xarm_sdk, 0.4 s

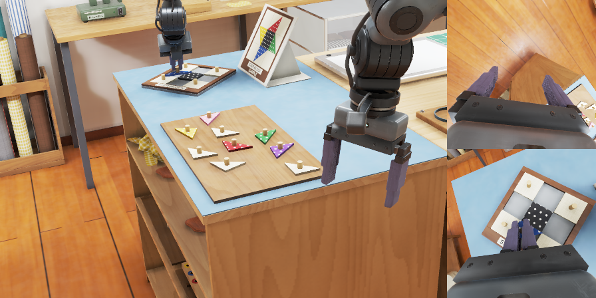R 402 -625 64, -11 -55 -83, -98 18 1, 10. L 387 455 179, 13 -2 -99, 55 -83 9, 94. Base. Camera 815 1188 653, -26 -86 -43, -95 32 -7
right.set_servo_cartesian([401.8, -625.0, 63.9, 179.1, -34.2, -100.0])
right.set_gripper_position(95)
left.set_servo_cartesian([387.4, 455.1, 179.5, 174.8, -5.3, 34.3])
left.set_gripper_position(850)
base.move(0.0, 0.0, 0.0)

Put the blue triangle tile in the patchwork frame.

right.set_servo_cartesian([401.0, -625.2, 49.8, 179.1, -34.2, -100.0])
right.set_gripper_position(4)
left.set_servo_cartesian([387.4, 455.2, 179.5, 174.8, -5.3, 34.3])
base.move(-0.1, -0.1, 0.0)
